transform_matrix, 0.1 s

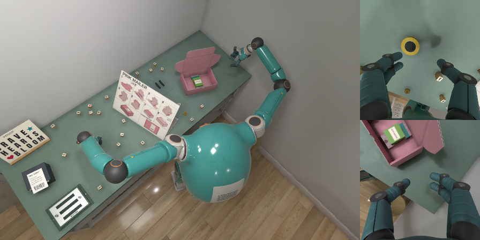R 595 -340 1016, 23 27 -94, 91 -41 11, 40, tips 0 -29 145, 12 28 147, -12 28 146. L 222 642 877, 2 -4 -100, 88 -47 3, 71, tips 0 45 146, 12 -44 147, -12 -44 147. Base. Camera -193 411 2133, 36 -22 -91, -27 -95 12
right matrix: 0.352 0.907 0.229 0.595 0.874 -0.407 0.266 -0.340 0.335 0.106 -0.936 1.016; gripper: 0.040; thumb: 0.000 -0.029 0.145; index: 0.012 0.028 0.147; middle: -0.012 0.028 0.146
left matrix: 0.470 0.882 0.016 0.222 0.882 -0.469 -0.035 0.642 -0.023 0.031 -0.999 0.877; gripper: 0.071; thumb: 0.000 0.045 0.146; index: 0.012 -0.044 0.147; middle: -0.012 -0.044 0.147
base: 0.000 0.000 0.000

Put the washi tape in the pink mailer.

right matrix: 0.352 0.907 0.229 0.595 0.874 -0.407 0.266 -0.340 0.334 0.106 -0.936 1.015; gripper: 0.041; index: 0.012 0.028 0.146; middle: -0.012 0.028 0.147
left matrix: 0.415 0.910 0.012 0.200 0.909 -0.416 0.044 0.662 0.045 -0.007 -0.999 0.863
